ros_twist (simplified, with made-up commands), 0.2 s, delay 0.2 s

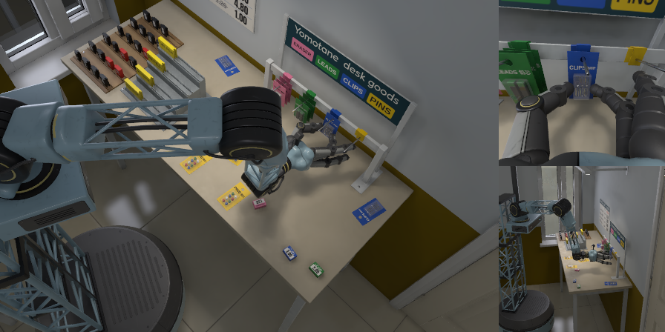R 860 -15 970, 94 32 -10, 32 -95 0, 28, tips 0 -27 175, 30 98 176, 0 25 177, -30 95 176. Base. Camera 303 -620 2087, 23 45 -86, 92 -39 4

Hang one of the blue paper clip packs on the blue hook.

twist: {linear: {x: 0.000, y: 0.000, z: 0.000}, angular: {x: 0.00, y: 0.00, z: 0.00}}
gripper: {position: 0.035}
thumb: {thumb_x: 0.000, thumb_y: -0.017, thumb_z: 0.001}
index: {index_x: 0.000, index_y: 0.000, index_z: 0.000}
middle: {middle_x: 0.000, middle_y: 0.014, middle_z: 0.001}
ring: {ring_x: 0.000, ring_y: 0.000, ring_z: 0.000}
cmd_vel: {linear: {x: 0.000, y: 0.000}, angular: {z: 0.00}}
